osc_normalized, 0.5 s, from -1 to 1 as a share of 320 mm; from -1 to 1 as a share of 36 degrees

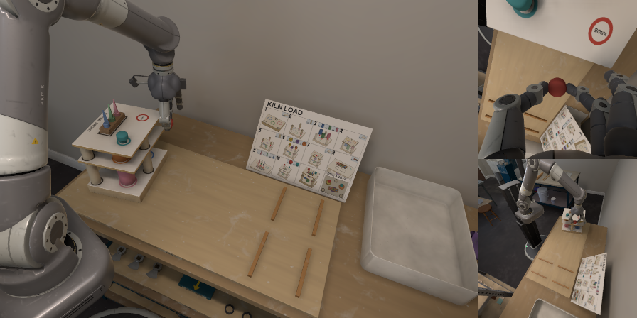R 559 230 1110, 0 0 -100, 71 70 0, 28, tips 0 -27 175, 30 95 176, 0 24 177, -30 95 176. Base. Camera 56 -460 1711, 59 44 -67, 66 -75 8

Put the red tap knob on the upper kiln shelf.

[-0.053, 0.345, 0.041, 0.000, 0.000, 0.000, 0.83, 0.000, 0.000, 0.000, 0.000, 0.000, 0.000, 0.000, 0.000, 0.000, 0.000, 0.000, 0.000, 0.000, 0.000, 0.000]
